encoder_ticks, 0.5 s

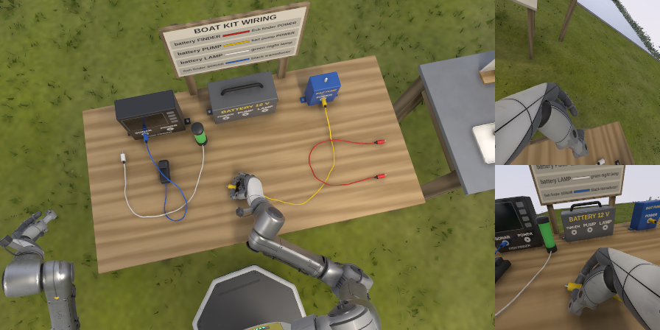R joints 3 22 -39 120 -12 -65 95, 547 -114 17, 33 55 -76, 85 -53 -1, 0, tips 18 38 121, 19 61 122, 7 47 70, -11 46 62. L joints 13 38 6 130 26 -97 126, 606 418 237, 72 -49 -50, -22 -84 50, 16, tips 16 -28 122, 18 -73 124, 7 -47 80, -11 -43 72. Torso joints 796. Base. Camera 288 -77 1257, 25 -9 -97, -33 -94 0
2079,2301,1608,3414,1906,1306,3132,0,18,38,121,19,61,122,7,47,70,-11,46,62,2200,2477,2117,3526,2347,948,3483,16,16,-28,122,18,-73,124,7,-47,80,-11,-43,72,796,0,0,2048

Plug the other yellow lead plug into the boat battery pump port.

2131,2225,1695,3425,1902,1150,3223,1,20,58,113,23,43,112,7,49,67,-11,47,59,2200,2477,2118,3527,2347,948,3483,16,16,-29,122,17,-73,124,6,-47,80,-11,-43,71,796,0,0,2048
